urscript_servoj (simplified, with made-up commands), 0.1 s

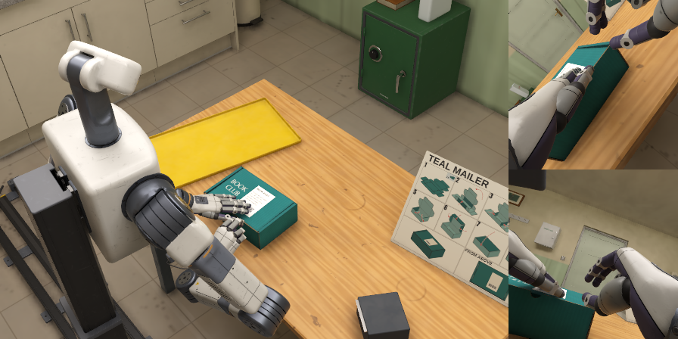R joints 27 26 -113 98 -86 -91 130, 348 4 123, 82 42 -39, 45 -5 89, 16, tips 15 32 124, 24 62 125, 6 63 125, -10 40 66, -22 39 60. L joints -30 13 -19 120 -4 -38 5, 345 111 39, 21 -6 -98, -92 33 -22, 32, tips 55 -104 75, 27 -145 95, 4 -157 98, -17 -146 96, -40 -123 86. Torso joints 838. Base. Camera -227 -1106 1500, 37 63 -68, 83 -56 -6
right: servoj([0.4758, 0.4623, -1.9671, 1.7060, -1.5080, -1.5929, 2.2604])
right: rq_move(212)
right: set_thumb([0.015, 0.032, 0.124])
right: set_index([0.024, 0.062, 0.125])
right: set_middle([0.006, 0.063, 0.125])
right: set_ring([-0.010, 0.040, 0.066])
right: set_little([-0.022, 0.039, 0.060])
left: servoj([-0.5240, 0.2263, -0.3324, 2.0939, -0.0645, -0.6669, 0.0913])
left: rq_move(170)
left: set_thumb([0.055, -0.104, 0.075])
left: set_index([0.027, -0.145, 0.095])
left: set_middle([0.004, -0.157, 0.098])
left: set_ring([-0.017, -0.146, 0.096])
left: set_little([-0.040, -0.123, 0.086])
set_torso([0.838])
set_base([0.000, 0.000, 0.0000])

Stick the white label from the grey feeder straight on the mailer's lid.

right: servoj([0.4765, 0.4629, -1.9671, 1.7090, -1.5079, -1.5928, 2.2580])
right: set_thumb([0.015, 0.031, 0.124])
right: set_little([-0.021, 0.039, 0.059])
left: servoj([-0.5020, 0.2305, -0.3380, 2.1196, -0.0422, -0.7613, 0.0882])
left: rq_move(182)
left: set_index([0.027, -0.142, 0.099])
left: set_middle([0.004, -0.150, 0.105])
left: set_ring([-0.018, -0.143, 0.098])
left: set_little([-0.040, -0.123, 0.085])
